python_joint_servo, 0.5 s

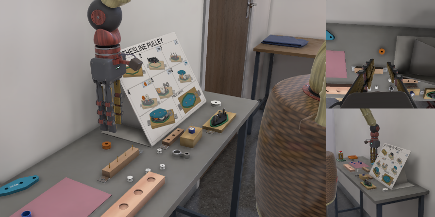R joints -38 23 37 88 0 34 10, 470 345 875, -2 -1 -100, 47 -88 0, 41. Torso joints 266. Camera -269 751 1264, 73 -57 -39, -61 -79 0
arm.servo_j([-0.665, 0.394, 0.647, 1.528, -0.001, 0.588, 0.176])
arm.gripper.move(0.041)
torso.move(0.266)

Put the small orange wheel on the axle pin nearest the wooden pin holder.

arm.servo_j([-0.644, 0.522, 0.642, 1.419, -0.003, 0.561, 0.249])
